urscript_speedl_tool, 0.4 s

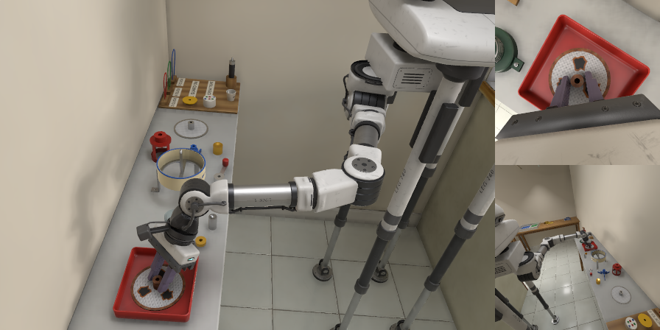R -144 775 526, -35 88 -31, -68 -1 73, 29. Camera 801, 5 63 78, 100 -7 0

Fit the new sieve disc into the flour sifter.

speedl(in_tool([0.006, 0.000, -0.012, 0.00, 0.00, 0.00]), a=5)
rq_move(161)
